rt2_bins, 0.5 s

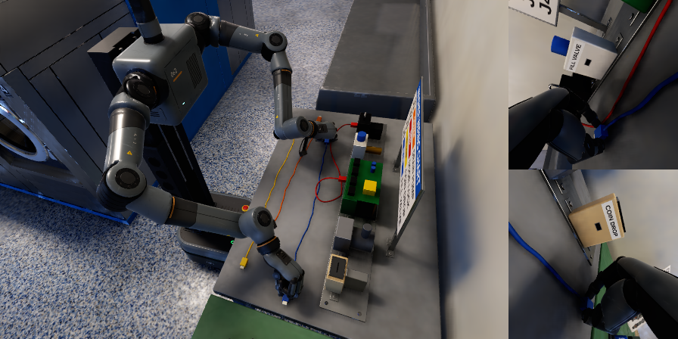R 582 -514 19, 0 -56 -83, 97 -20 14, 4, tips 16 31 124, 25 59 125, 6 44 74, -13 41 65. L 600 126 20, -4 55 -83, -94 -30 -15, 6, tips 17 -31 124, 25 -64 126, 6 -43 75, -13 -40 67. Camera 674 -764 844, -29 61 -74, 95 30 -13

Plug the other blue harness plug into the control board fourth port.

0 128 128 128 128 128 128 255 129 132 126 128 124 126 128 128 124 128 128 125 128 128 128 128 128 128 255 130 114 124 127 141 122 128 128 123 128 128 123
